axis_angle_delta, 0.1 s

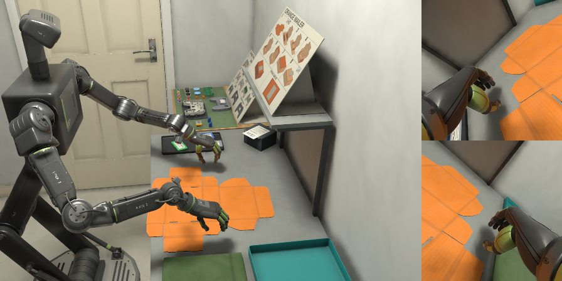R 610 -270 831, 20 1 -98, 97 12 20, 38, tips 15 20 124, 21 72 126, 4 73 125, -12 73 122, -28 75 110. L 607 150 828, 20 -3 -98, -97 11 -20, 38, tips 15 -19 124, 21 -73 126, 4 -73 125, -12 -73 122, -28 -75 109. Base. Camera 573 -1377 1850, 2 86 -52, 100 -3 -1

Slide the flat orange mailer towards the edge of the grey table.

right position: 0.0 -0.1 -0.8; rotation: -0.30 -0.88 -0.36 0.3; gripper: 3.0; thumb: 0.0 0.3 0.0; index: 0.0 -0.2 0.0; middle: 0.0 -0.1 0.0; little: 0.0 0.0 0.0
left position: 0.1 0.0 -0.8; rotation: -0.21 -0.91 0.37 0.3; gripper: 3.0; thumb: 0.0 -0.3 0.0; index: 0.0 0.3 0.0; middle: 0.0 0.1 0.0; little: 0.0 0.0 0.0
base: 0.0 0.0 0.0
